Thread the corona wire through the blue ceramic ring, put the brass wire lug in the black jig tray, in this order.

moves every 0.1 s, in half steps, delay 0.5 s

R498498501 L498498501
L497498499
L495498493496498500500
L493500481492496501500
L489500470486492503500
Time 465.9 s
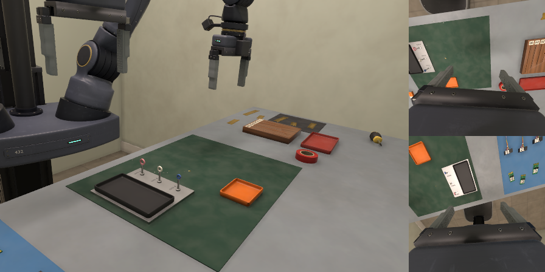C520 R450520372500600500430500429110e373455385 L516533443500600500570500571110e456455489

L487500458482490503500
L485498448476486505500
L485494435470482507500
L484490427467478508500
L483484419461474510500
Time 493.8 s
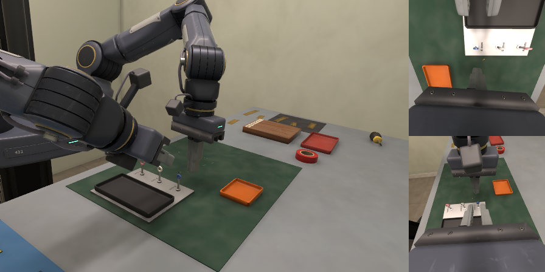C520 R484558373545559568584500445017e381506341 L497573393497600497419500559000e487487468

L498498501500494500500
hold
L498498501
hold
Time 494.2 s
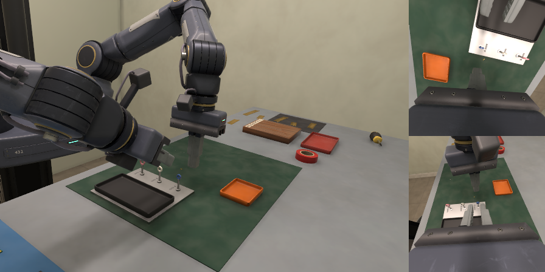C520 R484558373545559568584500445017e381506341 L497570394497600494409500540000e486485470

hold
L496498501500494500500
L496500501502486499500
L494500500502480499500
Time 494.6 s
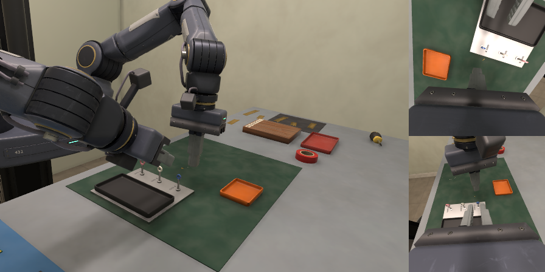C520 R484558373545559568584500445017e381506341 L497570394497600494406500535000e485484470

L494500500504474499500
L494500502504470499500
L494500500504470499500
L494500500504470499500
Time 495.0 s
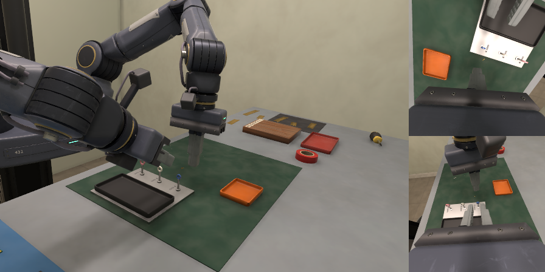C520 R484558373545559568584500445017e381506341 L497570394497600494405499532000e485484470

L494500500504472499500
L494500500502476499500
L494500502503484501500
L496498501503492501500
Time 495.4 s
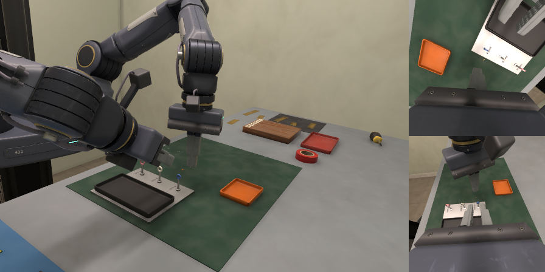C520 R484558373545559568584500445017e381506341 L496570394499600496401500513000e484482468

L498498501
hold
hold
hold
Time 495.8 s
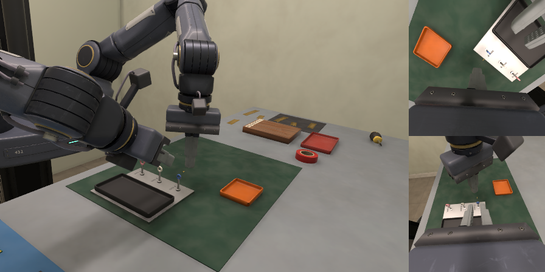C520 R484558373545559568584500445017e381506341 L495571393500600498400500495000e482481466

hold
L498500501
L498502501
L498504501
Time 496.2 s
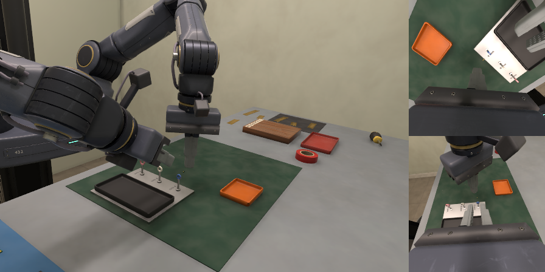C520 R484558373545559568584500445017e381506341 L495571394500600499400500491000e482481465

L497506499
L497504497
L497500497
L497498497
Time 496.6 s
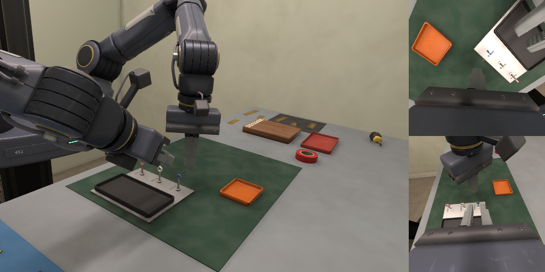C520 R484558373545559568584500445017e381506341 L495571394500600499400500491000e482482465

L496498495
L496498495
L495498498
hold
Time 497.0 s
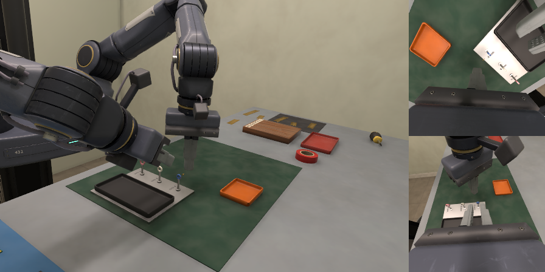C520 R484558373545559568584500445017e381506341 L495572393500600499400500491000e483482465

hold
hold
hold
hold
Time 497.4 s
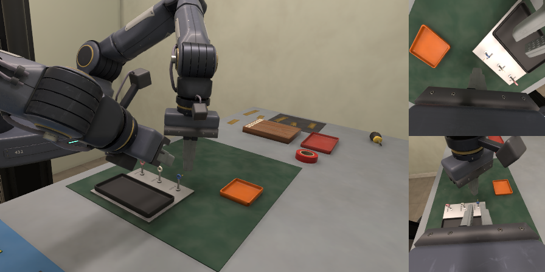C520 R484558373545559568584500445017e381506341 L494572392500600499400500492000e483482464

hold
L497498499
L497498497
L497498497
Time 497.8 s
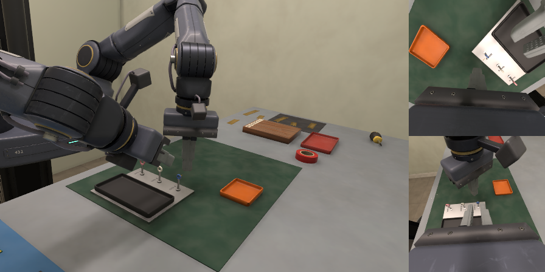C520 R484558373545559568584500445017e381506341 L494572392500600499400500491000e482482464

hold
L497500499
hold
hold
hold
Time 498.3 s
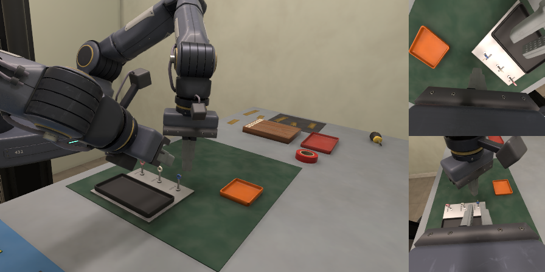C520 R484558373545559568584500445017e381506341 L494572391500600499400500491000e482482463

hold
hold
L498496501
L497496499
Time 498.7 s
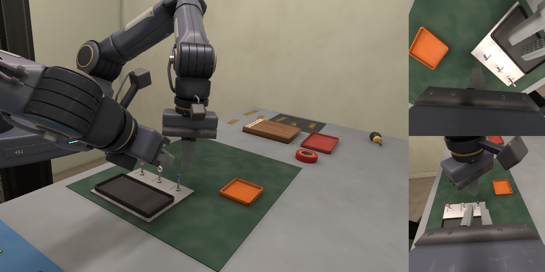C520 R484558373545559568584500445017e381506341 L493572391500600499400500491000e482483463

L495496498
L494498496
L494498496
R501502502 L494498496
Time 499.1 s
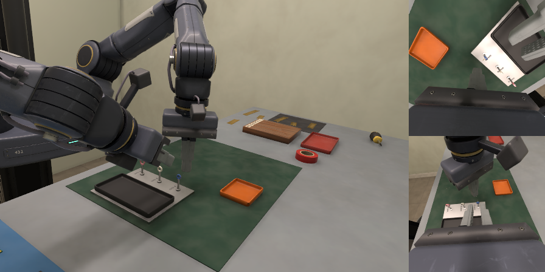C520 R484558373545559568584500445017e381506341 L493572391500600499400500491000e482483463

R503508508 L493496494
R506514511 L495496491
R506516511 L495498491
R506518511 L493498494
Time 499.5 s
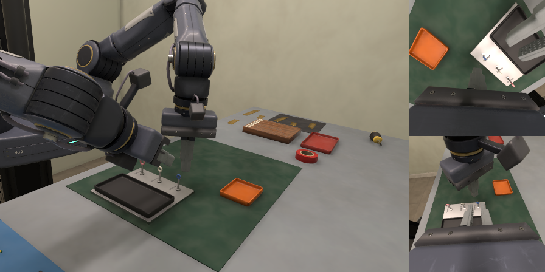C520 R484558373545559568584500445017e381506341 L493572390500600499400500491000e482483463

R507518512500498500500 L493498494
R507520512 L495498493
R509520512 L495498493
R509518512 L496498495
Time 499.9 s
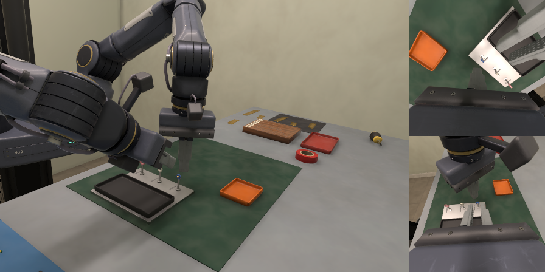C520 R485560374545559568584500445017e382508341 L492571389500600499400500491000e482483461

R507518512
R506518511
R505514509
R505510507
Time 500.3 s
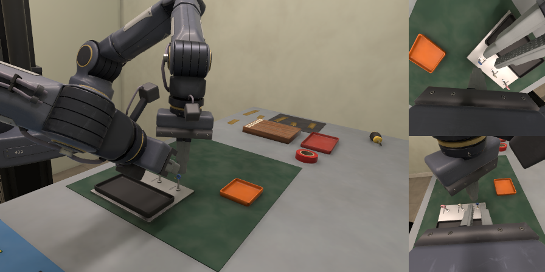C520 R487564376544559568584500446017e385510342 L491571387500600499400500491000e482483460

R501504504
R499500503
hold
hold
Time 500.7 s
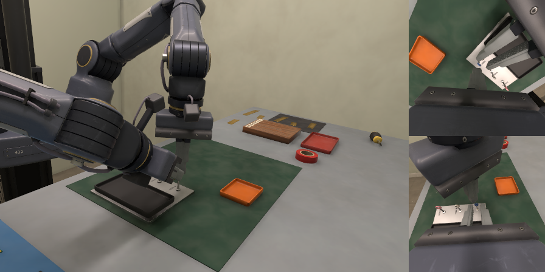C520 R489569379544559568584500446017e387513342 L491571386500600499400500491000e482483459

hold
hold
hold
hold
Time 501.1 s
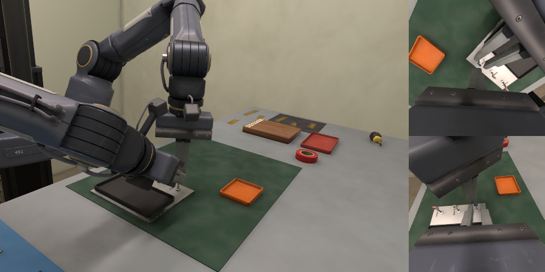C520 R489570379544559568584500446017e388514343 L491571386500600499400500491000e482483459

hold
R498498501500500500497
hold
hold
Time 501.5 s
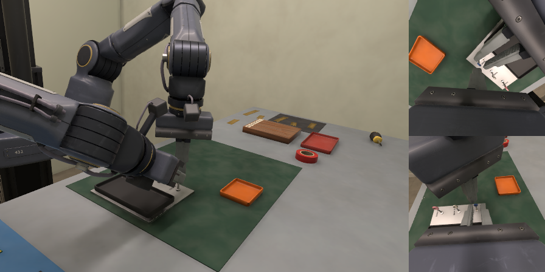C520 R489570379544559568584500446017e388514343 L491571386500600499400500491000e482483459

R498498501500500500497
R498498501500500500497
hold
R498498501500500500497
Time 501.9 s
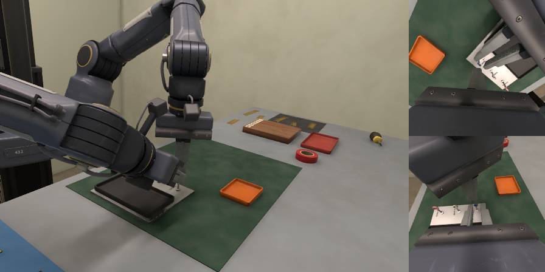C520 R489570379544559568584500446017e388514343 L491571386500600499400500491000e482483459

hold
R499500503500500500497
hold
R498498501
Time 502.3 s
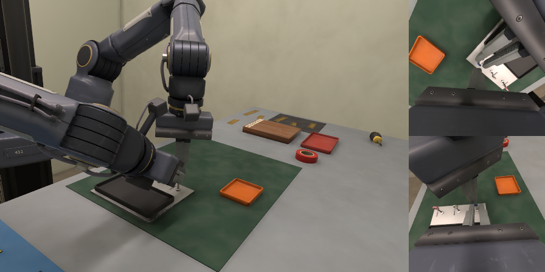C520 R489570379544559568584500446011e388514343 L491571386500600499400500491000e482483459

hold
R498498501
hold
L498500501500498500513
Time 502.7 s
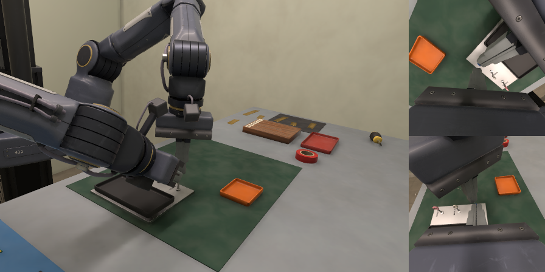C520 R489570379544559568584500446000e388514343 L491571386500600499400500491000e482483459

hold
L498498501
hold
hold
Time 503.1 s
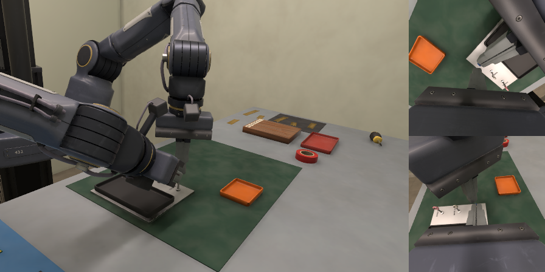C520 R489570379544559568584500446000e388514343 L491571386500600499400500491000e482483459

hold
hold
hold
hold
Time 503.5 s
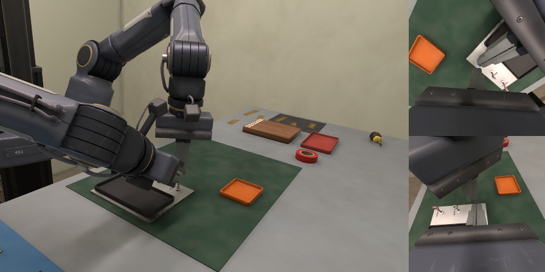C520 R489570379544559568584500446000e388514343 L491571386500600500400500491002e482483459

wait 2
R497498499
R495498498
R493500494
R491502493498500501500 L499496503
R490502489494500502500 L499490503
R487502488492500503500 L499486503
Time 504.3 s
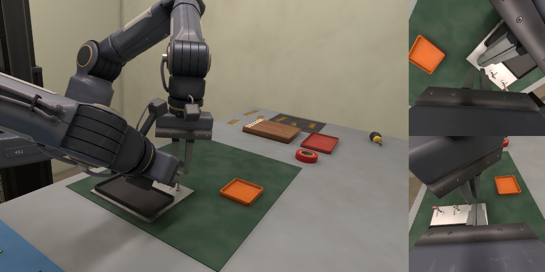C520 R489570379544559568584500446000e388514343 L491571386500600499400500491013e482483459

R484502487491500505500 L501480504
R484504487490500508500 L503476508499500498536
R484502487488500507500 L504470511
R484504487488500507500 L505466513
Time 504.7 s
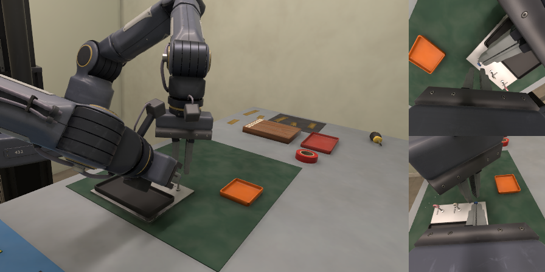C520 R488571378544559568584500446000e387514342 L491571386500600500400500491013e481483459

R484504487488500507500 L507462514
R486506490488500507500 L509460518
R486508492489500506500 L509462518
R486508492490500508500 L508464516
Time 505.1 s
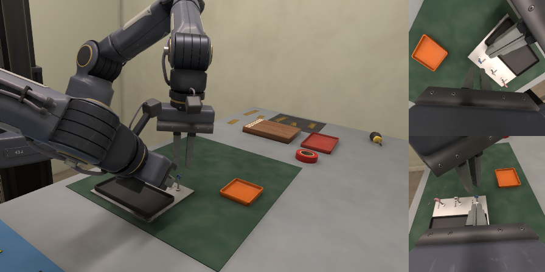C520 R486571375541565564584500446000e386510343 L491567387500600499400500491013e481481461

R485510493490500508500 L504474511
R485508495489500506500 L502484506
R486508492489500506500 L500492504
R488508492489500506500 L499496503
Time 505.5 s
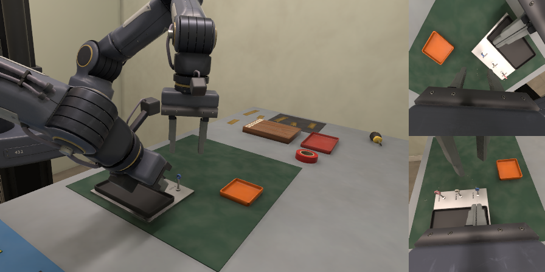C520 R482573372538573558584500446000e386506344 L493559390500600499400500491049e479478465

R490506495491500505500
R493504498
R496500501498500501500
hold
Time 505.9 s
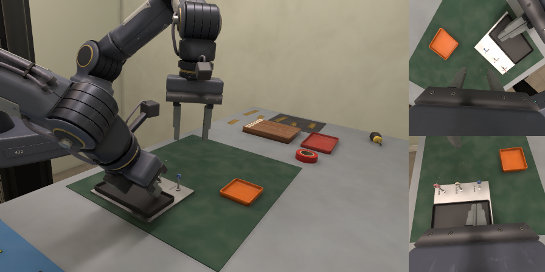C520 R480575371534579552584500446000e386502345 L495554392500600499400500491049e478476467

R498498501
hold
hold
R498498501500500500514
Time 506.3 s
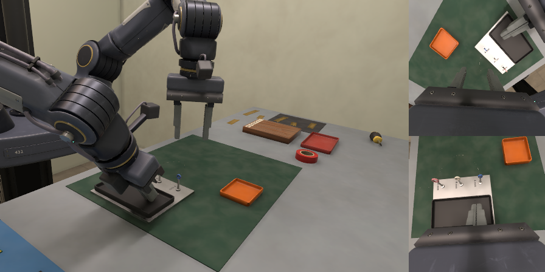C520 R478577369531583547584500445000e387500346 L495554393500600499400500491049e478476468

hold
hold
hold
hold
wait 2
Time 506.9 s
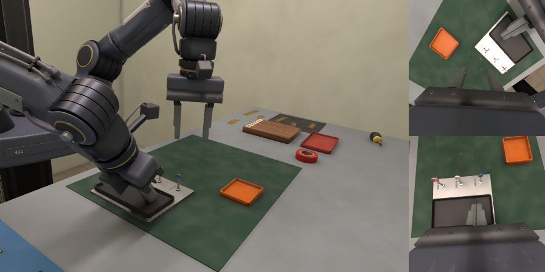C520 R478577369530583547584500446000e387500346 L495554393500600499400500491049e478476468

R498496501
R498492501
R497484497
R494478496500500500535
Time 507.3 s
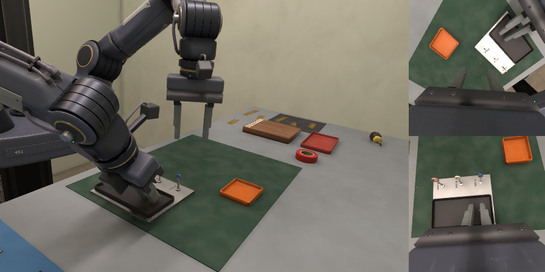C520 R478577369530583547584500446015e387500346 L495554393500600499400500491049e478476468

R492468490
R488458485
R486448480
R483442478
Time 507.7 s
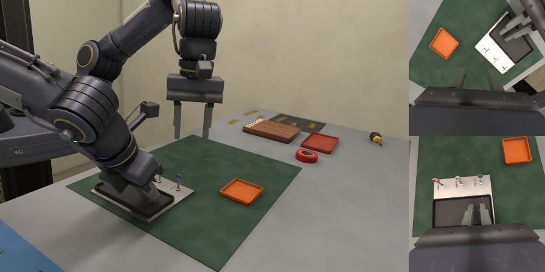C520 R478576369530583547584500446015e386500346 L495554393500600499400500491049e478476468

R483444478
R484454480
R488466485
R493478492
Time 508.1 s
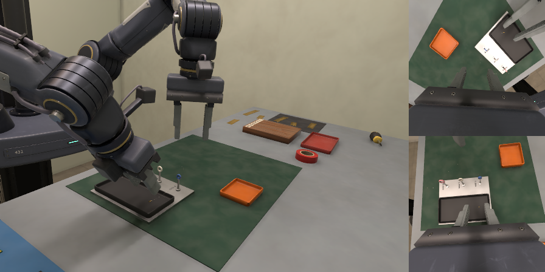C520 R476567366530583547584500445049e383495346 L495554393500600499400500491049e478476468

R497488497
hold
hold
hold
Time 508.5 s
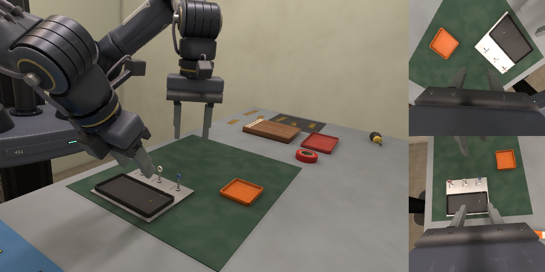C520 R473557361531583547584500445050e379490347 L495554393500600499400500491049e478476468

hold
hold
hold
hold
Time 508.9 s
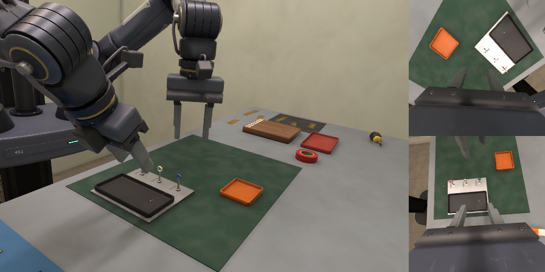C520 R472555361530583547584500446050e379490347 L495554392500600499400500491049e478476468

hold
hold
hold
hold
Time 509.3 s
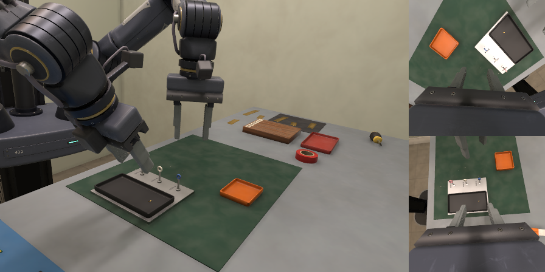C520 R472555361530583547584500446050e379490347 L495554392500600499400500491049e478476468

hold
hold
hold
hold
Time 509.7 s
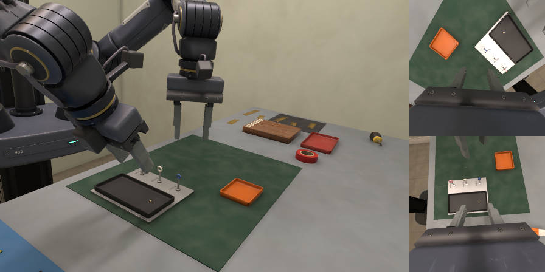C520 R472555361530583547584500446050e379490347 L495554393500600499400500491049e478476468

hold
hold
hold
hold
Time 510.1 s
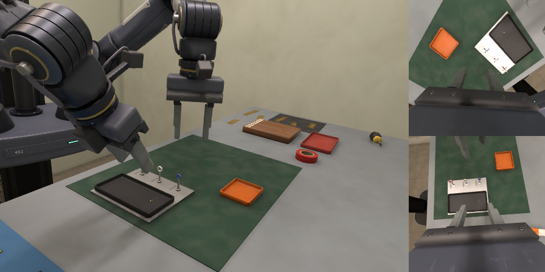C520 R472555361530583547584500446050e379490347 L495554392500600499400500491049e478476468

done
